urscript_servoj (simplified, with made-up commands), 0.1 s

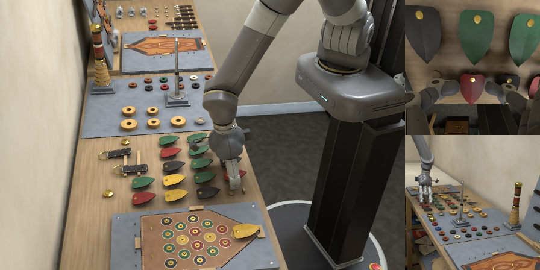R joints -36 42 -28 125 30 37 69, 427 76 16, -16 -1 -99, -21 -98 4, 41, tips 0 -33 158, 30 122 159, 0 31 161, -30 122 160. Torso joints 829. Base. Camera 864 953 861, -30 -75 -59, -93 36 2
servoj([-0.6249, 0.7362, -0.4834, 2.1889, 0.5306, 0.6484, 1.2054])
rq_move(187)
set_thumb([0.000, -0.033, 0.158])
set_index([0.030, 0.122, 0.159])
set_middle([0.000, 0.031, 0.161])
set_ring([-0.030, 0.122, 0.160])
set_torso([0.829])
set_base([0.000, 0.000, 0.0000])

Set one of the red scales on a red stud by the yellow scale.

servoj([-0.6252, 0.7351, -0.4832, 2.1901, 0.5318, 0.6466, 1.2055])
rq_move(191)
set_thumb([0.000, -0.030, 0.158])
set_index([0.030, 0.125, 0.156])
set_middle([0.000, 0.028, 0.160])
set_ring([-0.030, 0.125, 0.156])
set_base([0.000, 0.000, -0.0003])
